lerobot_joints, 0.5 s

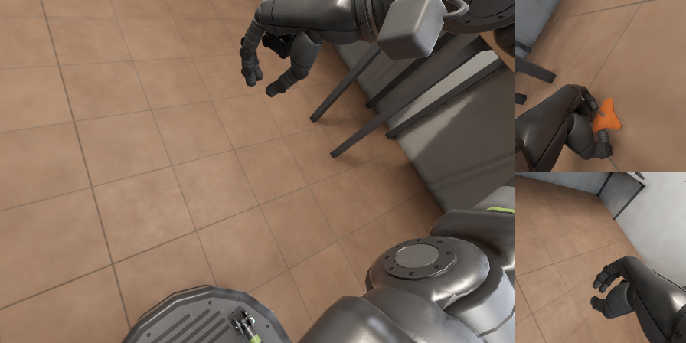R joints 43 108 14 138 103 -63 33, 450 -268 773, -1 0 -100, 94 35 -1, 13, tips 15 33 124, 24 61 125, 7 60 125, -10 40 66, -22 39 60. L joints 31 13 -82 19 -27 -36 162, 226 336 -1, -11 -4 -99, -55 -83 9, 23, tips 16 -20 106, 17 -73 107, 6 -44 74, -10 -40 66, -21 -39 59. Torso joints 8. Base. Head -40 41. Camera 302 -55 996, 17 -48 -86, -55 -77 32
{"right_j1.pos": 42.7, "right_j2.pos": 108.1, "right_j3.pos": 14.4, "right_j4.pos": 137.6, "right_j5.pos": 102.9, "right_j6.pos": -62.5, "right_j7.pos": 32.9, "right_grip.pos": 13, "right_thumb_x.pos": 14.9, "right_thumb_y.pos": 32.8, "right_thumb_z.pos": 124.3, "right_index_x.pos": 23.8, "right_index_y.pos": 60.6, "right_index_z.pos": 125.0, "right_middle_x.pos": 6.6, "right_middle_y.pos": 60.4, "right_middle_z.pos": 125.3, "right_ring_x.pos": -9.7, "right_ring_y.pos": 40.2, "right_ring_z.pos": 66.2, "right_little_x.pos": -21.6, "right_little_y.pos": 38.7, "right_little_z.pos": 59.8, "left_j1.pos": 31.4, "left_j2.pos": 12.9, "left_j3.pos": -82.3, "left_j4.pos": 19.0, "left_j5.pos": -26.5, "left_j6.pos": -36.2, "left_j7.pos": 162.5, "left_grip.pos": 24, "left_thumb_x.pos": 16.3, "left_thumb_y.pos": -20.5, "left_thumb_z.pos": 106.2, "left_index_x.pos": 16.7, "left_index_y.pos": -73.4, "left_index_z.pos": 107.3, "left_middle_x.pos": 6.2, "left_middle_y.pos": -43.5, "left_middle_z.pos": 74.4, "left_ring_x.pos": -9.6, "left_ring_y.pos": -40.2, "left_ring_z.pos": 66.4, "left_little_x.pos": -21.5, "left_little_y.pos": -39.1, "left_little_z.pos": 59.5, "t1.pos": 8.0, "forward.pos": 0.0, "left.pos": 0.0, "turn_left.pos": 0.0, "pan.pos": -39.9, "tilt.pos": 41.0}

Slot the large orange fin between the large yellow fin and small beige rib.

{"right_j1.pos": 42.7, "right_j2.pos": 108.1, "right_j3.pos": 14.5, "right_j4.pos": 137.6, "right_j5.pos": 102.9, "right_j6.pos": -62.5, "right_j7.pos": 32.9, "right_grip.pos": 14, "right_thumb_x.pos": 14.9, "right_thumb_y.pos": 32.4, "right_thumb_z.pos": 124.3, "right_index_x.pos": 23.8, "right_index_y.pos": 60.9, "right_index_z.pos": 124.8, "right_middle_x.pos": 6.6, "right_middle_y.pos": 60.6, "right_middle_z.pos": 125.3, "right_ring_x.pos": -9.6, "right_ring_y.pos": 40.0, "right_ring_z.pos": 66.4, "right_little_x.pos": -21.0, "right_little_y.pos": 38.9, "right_little_z.pos": 59.6, "left_j1.pos": 32.6, "left_j2.pos": 5.0, "left_j3.pos": -85.2, "left_j4.pos": 2.5, "left_j5.pos": -30.4, "left_j6.pos": -28.9, "left_j7.pos": 170.3, "left_grip.pos": 24, "left_thumb_x.pos": 16.2, "left_thumb_y.pos": -20.3, "left_thumb_z.pos": 106.2, "left_index_x.pos": 16.7, "left_index_y.pos": -73.7, "left_index_z.pos": 107.5, "left_middle_x.pos": 6.2, "left_middle_y.pos": -43.6, "left_middle_z.pos": 74.6, "left_ring_x.pos": -10.1, "left_ring_y.pos": -40.2, "left_ring_z.pos": 66.2, "left_little_x.pos": -20.7, "left_little_y.pos": -39.1, "left_little_z.pos": 59.2, "t1.pos": 7.9, "forward.pos": -0.1, "left.pos": 0.2, "turn_left.pos": 0.0, "pan.pos": -39.9, "tilt.pos": 41.0}
